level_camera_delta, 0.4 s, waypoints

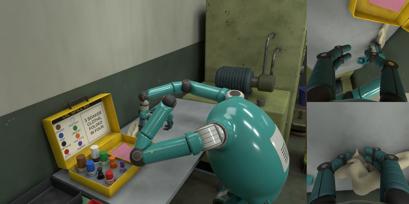R -99 774 1468, -2 100 -5, -49 -5 -87, 30, tips 0 -24 145, 12 23 146, -12 23 146. L 11 629 1229, -18 82 55, -89 -37 27, 32, tips 0 25 146, 12 -24 146, -12 -24 146. Base. Camera 1643, -2 37 93, 100 6 0

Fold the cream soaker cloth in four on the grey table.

R495500503500500500490t500507498i500495499m500495499 L500500500499500500499t500499500i500501500m500501500 B500500500
